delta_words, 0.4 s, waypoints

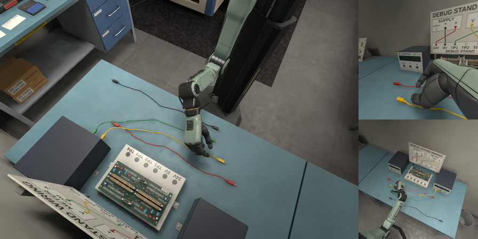R 153 741 219, 56 73 -39, -42 -15 -89, 10, tips 19 36 149, 21 77 150, 8 53 89, -13 48 79. Base. Camera 816, 4 90 44, 100 -4 0

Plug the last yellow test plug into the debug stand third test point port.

R right 35 down 28 near 11 tipaway 2 cw 6 tipright 10 close 1t500500500i500499500m500500500r500500500 B500500500
